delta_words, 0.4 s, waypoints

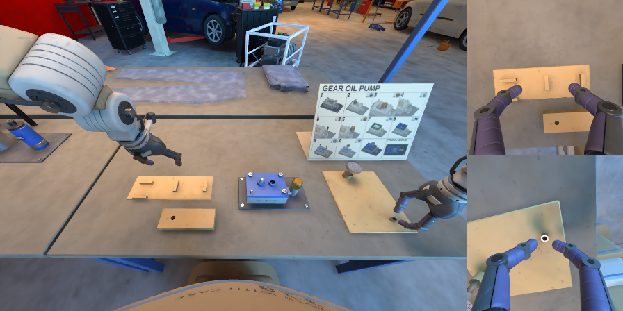R 506 472 177, 0 100 1, -27 1 -96, 21, tips 0 -19 146, 0 19 146. L -216 374 305, 0 95 31, 100 1 -2, 72, tips 0 45 146, 0 -44 147. Base. Head 0 48. Camera 517, 0 75 67, 100 0 0

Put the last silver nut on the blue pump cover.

R down 22 ccw 1t500499500i500500500 L right 0 tipaway 0 close 1t500500500i500500500 B500500500
